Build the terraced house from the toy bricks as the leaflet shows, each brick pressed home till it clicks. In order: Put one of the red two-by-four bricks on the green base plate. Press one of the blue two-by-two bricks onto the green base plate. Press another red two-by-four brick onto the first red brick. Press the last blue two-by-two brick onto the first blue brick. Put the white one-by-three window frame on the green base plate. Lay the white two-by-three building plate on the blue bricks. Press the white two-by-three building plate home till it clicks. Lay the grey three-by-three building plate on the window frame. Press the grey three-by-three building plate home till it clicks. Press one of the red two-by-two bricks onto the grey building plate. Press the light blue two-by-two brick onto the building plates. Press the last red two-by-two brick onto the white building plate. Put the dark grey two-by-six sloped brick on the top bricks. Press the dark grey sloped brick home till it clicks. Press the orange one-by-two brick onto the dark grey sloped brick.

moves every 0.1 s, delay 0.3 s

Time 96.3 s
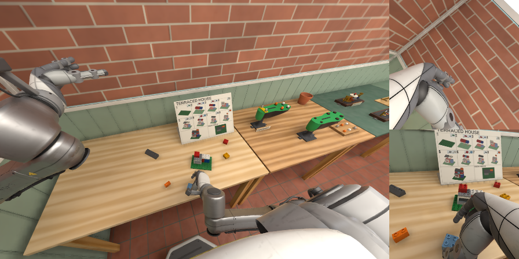C543 R495666324451586514527500596036t513515634i516587636m506547580r489544571e600634280 L425530346542498591591501458104t509510633i525388635m506387635r489387631e363583263

hold
hold
R499503500i500498500
R499508500t500504500i500495500
R500511500i500495500
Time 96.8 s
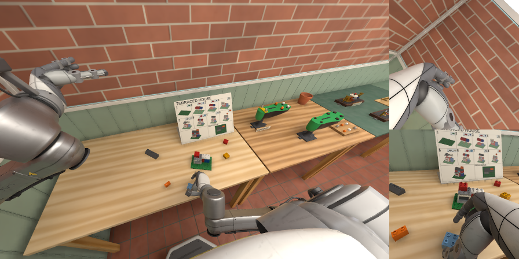C543 R495667323451586514527500596036t513515634i516587636m506547580r489544571e600634279 L425530346542498591591501458104t509510633i525388635m506387635r489387631e363583263

R500513499i500494500
R500512499t500503500i500494500
R500508499i500494500
Rt500503500i500493500
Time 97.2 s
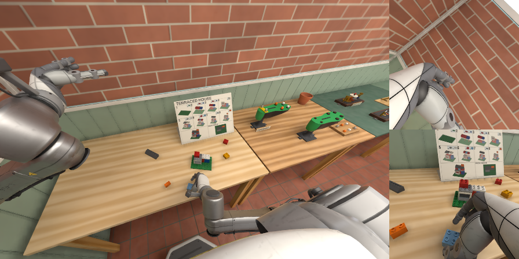C543 R495671324451586514527500596031t513518634i516583636m507547580r489544571e600634279 L425530346542498591591501458104t509510633i525388635m506387635r489387631e363583263

R501501499t501504500i500493500
Rt501504500i500493500e501498504
Rt501504500i500493499
Rt501504500i501493499
